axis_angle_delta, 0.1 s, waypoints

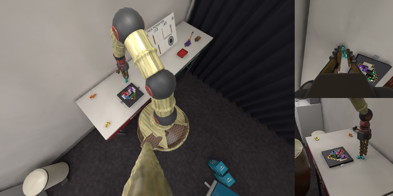R 574 -85 54, 0 0 -100, -90 -43 0, 17. Camera 20 152 892, 26 -25 -93, -69 -73 0

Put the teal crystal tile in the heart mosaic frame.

position: -0.2 0.4 -0.6; gripper: 2.4
